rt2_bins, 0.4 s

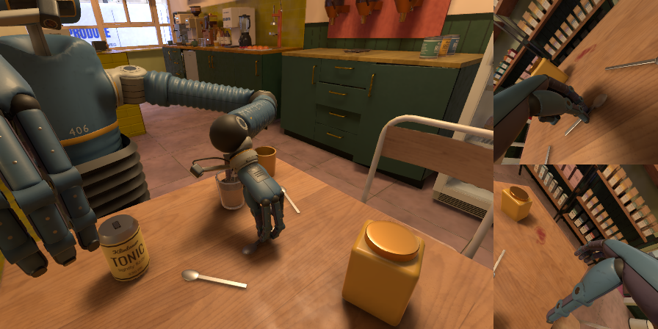R 810 -206 1091, 0 0 -100, 100 0 0, 116, tips 15 -27 139, 23 111 142, 6 111 142, -11 111 137. L 822 102 830, 18 -4 -98, -96 20 -18, 2, tips 15 -29 144, 24 -46 142, 6 -45 142, -9 -33 61. Camera 1069 -223 1225, -58 66 -48, 76 65 -4

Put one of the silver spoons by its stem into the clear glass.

0 128 128 128 128 128 128 0 128 128 128 128 128 128 128 128 128 128 128 128 126 128 131 128 128 128 255 128 128 128 128 128 128 128 128 128 128 128 127
